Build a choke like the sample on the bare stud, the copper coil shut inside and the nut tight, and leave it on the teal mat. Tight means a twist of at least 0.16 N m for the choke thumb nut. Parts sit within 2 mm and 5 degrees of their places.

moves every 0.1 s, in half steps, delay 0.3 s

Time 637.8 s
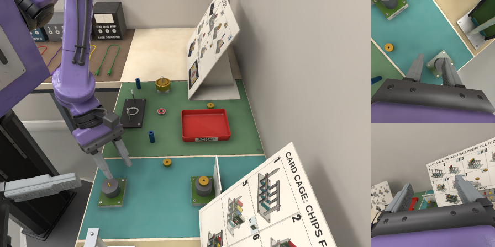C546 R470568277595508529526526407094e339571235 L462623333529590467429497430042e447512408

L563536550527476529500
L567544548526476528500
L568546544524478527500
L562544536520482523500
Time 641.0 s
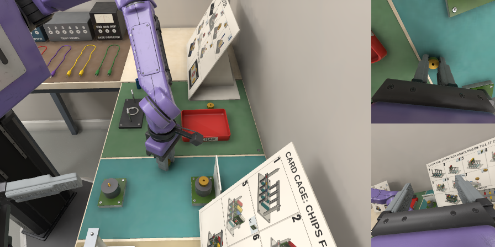C546 R471568277595508529526526407094e339571235 L484642348500600500452500412023e461534409

L402448438
L402458433
L405468430
L412480431500502500500
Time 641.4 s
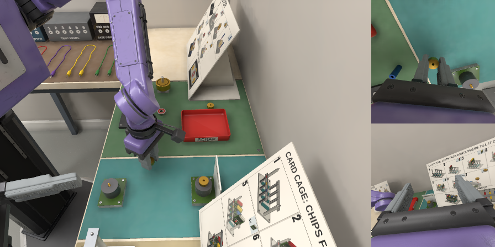C546 R471568277595508529526526407094e339571235 L471633342500600500452500412023e456526405

L431494445
L452504461
L476506479e490502475
hold
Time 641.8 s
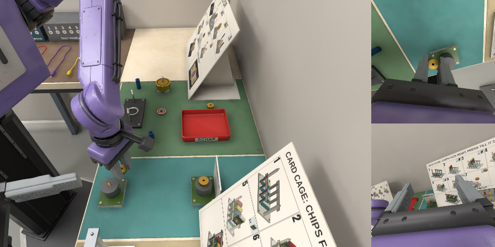C546 R471568277595508529526526407094e339571235 L456628330500600500452500412023e452523397

hold
hold
hold
L500502500
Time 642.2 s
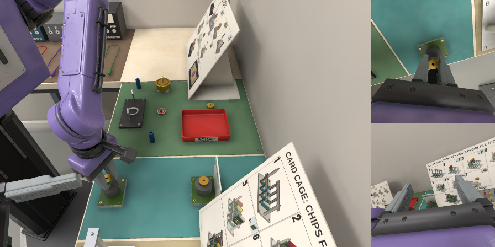C546 R471568277595508529526526407094e339571235 L452629326500600500451500413023e451524394

hold
L500506500
L500510500
L500512500
L500510500
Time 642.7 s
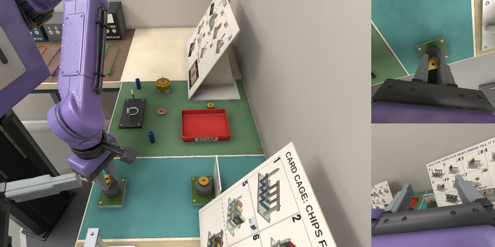C546 R471568277595508529526526407094e339571235 L452629326500600500451500413023e451524393

L500508500
L500508500
L500508500
L500508500
